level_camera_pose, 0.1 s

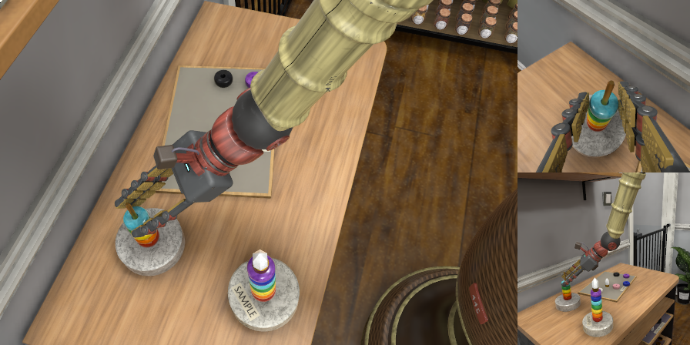R -219 696 324, -74 65 -19, -39 -18 90, 40. Camera 830, -3 87 49, 100 4 0
R445674331426565481461482590040

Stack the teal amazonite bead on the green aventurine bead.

R445674331426565481461482590059
